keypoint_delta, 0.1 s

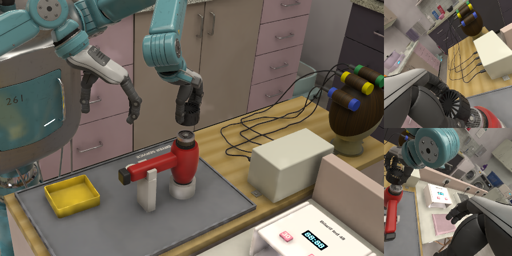R -128 505 836, 0 100 0, 98 0 -19, 78, tips 15 0 125, 21 92 125, 4 94 125. L 32 611 1030, 1 100 -1, -47 0 -88, 49, tips 16 -14 124, 21 -78 125, 4 -77 125. Base. Camera 855, 4 54 84, 100 -7 0

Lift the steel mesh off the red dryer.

R533515536506501494495501507t500508500i500498500m500497500 L499530540491500528508500477t503460488i499527493m501515496
